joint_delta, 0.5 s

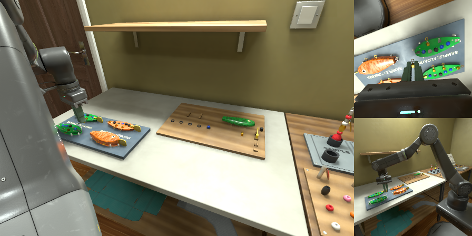R joints -56 44 65 0 71 -111, 447 449 78, 0 0 -100, 24 97 0, 7. Torso joints 338. Base. Camera 67 -121 421, 78 34 -53, 38 -93 -3

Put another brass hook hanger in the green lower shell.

R435572388505540424493 B500500500
